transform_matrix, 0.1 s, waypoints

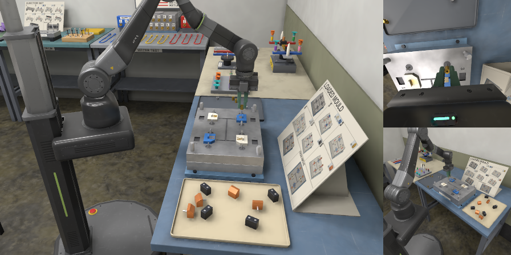R 620 -127 126, -1 0 -100, 92 -40 -1, 12. Base. Camera 104 -1207 687, 23 84 -49, 96 -28 -2
matrix: 0.397 0.918 -0.006 0.620 0.918 -0.397 0.000 -0.127 -0.002 -0.006 -1.000 0.126; gripper: 0.012
base: 0.000 0.000 0.000

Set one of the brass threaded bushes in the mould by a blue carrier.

matrix: 0.396 0.918 -0.003 0.620 0.918 -0.396 0.002 -0.127 0.001 -0.003 -1.000 0.122; gripper: 0.000
